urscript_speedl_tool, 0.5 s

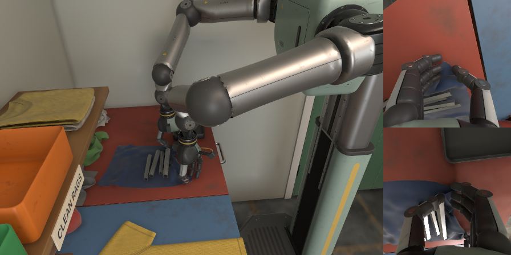R -97 690 931, 5 100 -1, 100 -5 4, 11, tips 0 -14 142, 23 16 145, 0 15 145, -23 15 145. L -27 685 744, -1 100 -1, -41 -1 -91, 19, tips 0 18 144, 23 -19 146, 0 -18 146, -23 -19 146. Base. Camera 1511, -1 54 84, 100 3 0

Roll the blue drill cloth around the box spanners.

speedl(in_tool([0.001, 0.006, 0.001, 0.00, 0.01, 0.00]), a=5) # right
rq_move(255) # right
set_thumb([0.000, 0.008, 0.000]) # right
set_index([0.000, -0.010, -0.002]) # right
set_middle([0.000, -0.010, -0.001]) # right
set_ring([0.000, -0.009, -0.001]) # right
speedl(in_tool([0.000, 0.000, 0.000, 0.00, 0.00, 0.00]), a=5) # left
rq_move(235) # left
set_thumb([0.000, -0.010, 0.001]) # left
set_index([0.000, 0.007, 0.002]) # left
set_middle([0.000, 0.009, 0.001]) # left
set_ring([0.000, 0.007, 0.002]) # left
set_base([0.000, 0.000, 0.000])
